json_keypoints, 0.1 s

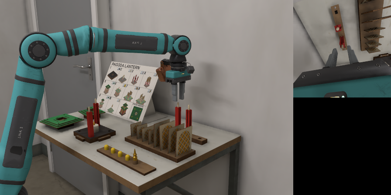R 770 -95 173, 0 0 -100, -98 -22 0, 31. Camera 22 -1142 502, 48 84 -25, 87 -50 -2
{"arm": {"points": [770.3, -94.7, 292.6, 795.2, -88.9, 172.6, 745.0, -100.2, 172.6]}}

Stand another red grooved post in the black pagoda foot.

{"arm": {"points": [769.5, -93.7, 273.3, 794.4, -87.9, 153.3, 744.2, -99.2, 153.3]}}
